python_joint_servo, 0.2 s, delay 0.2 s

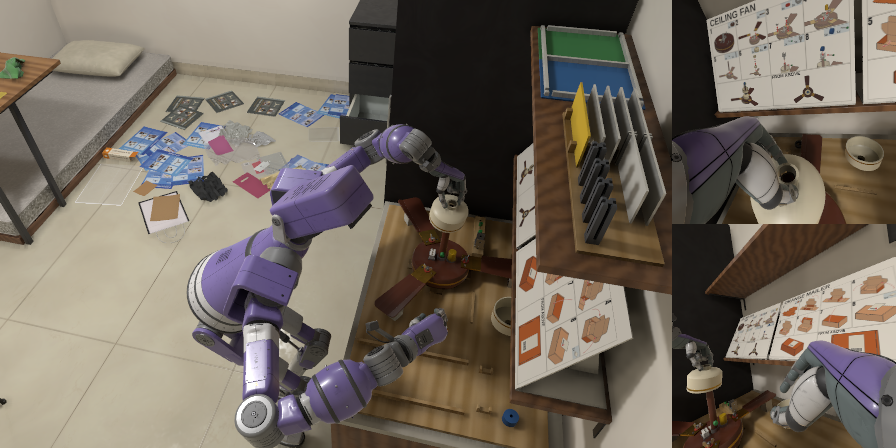R joints 102 78 -57 118 130 -30 8, 494 -145 1089, 3 82 -57, 85 28 44, 11, tips 15 28 124, 15 65 125, 7 44 74, -10 40 66. L joints 126 65 -54 116 74 -100 79, 516 263 1103, 16 -28 -95, -87 -49 0, 16, tips 15 -25 124, 15 -68 125, 6 -45 65, -10 -43 57. Torso joints 327. Base. Camera 454 -946 2181, -17 69 -71, 97 23 -1
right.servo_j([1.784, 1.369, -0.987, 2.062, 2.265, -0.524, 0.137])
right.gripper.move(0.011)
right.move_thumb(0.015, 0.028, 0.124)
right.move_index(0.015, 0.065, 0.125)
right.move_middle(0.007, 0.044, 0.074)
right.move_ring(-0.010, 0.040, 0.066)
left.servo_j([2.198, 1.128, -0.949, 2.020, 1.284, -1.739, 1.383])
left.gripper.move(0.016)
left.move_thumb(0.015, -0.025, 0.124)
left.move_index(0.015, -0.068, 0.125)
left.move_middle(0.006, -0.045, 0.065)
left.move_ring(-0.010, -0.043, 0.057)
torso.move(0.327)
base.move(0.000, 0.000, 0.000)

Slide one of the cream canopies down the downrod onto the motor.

right.move_ring(-0.010, 0.041, 0.065)
left.servo_j([2.089, 1.267, -0.884, 2.088, 1.333, -1.518, 1.447])
left.gripper.move(0.001)
left.move_thumb(0.015, -0.032, 0.123)
left.move_index(0.016, -0.060, 0.124)
left.move_middle(0.006, -0.045, 0.064)
